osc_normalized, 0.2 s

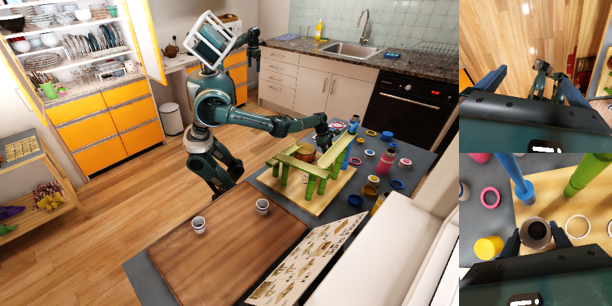R 651 -219 86, 33 -29 -90, -67 -74 0, 57. L 302 359 388, 1 0 -100, 34 -94 1, 110. Base. Camera 131 -1189 896, -2 79 -62, 100 -3 -6

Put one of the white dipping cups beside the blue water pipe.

[0.008, -0.009, -0.102, 0.000, 0.000, 0.000, 0.11, 0.000, 0.000, 0.000, 0.000, 0.000, 0.000, -1.00, 0.000, 0.000, 0.000]
